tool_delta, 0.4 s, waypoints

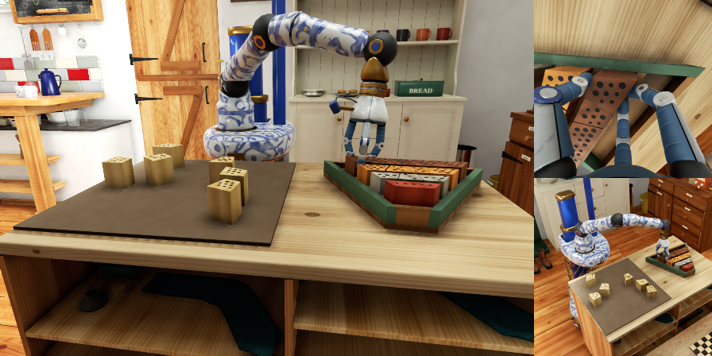R 220 211 785, -14 98 -11, 26 14 96, 38, tips 0 -54 146, 12 7 146, -11 7 147. Base. Camera 285, -1 30 95, 100 2 0

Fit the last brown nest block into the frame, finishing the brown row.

R501498501501500500509t500513500i513506497m486506498 B500500500
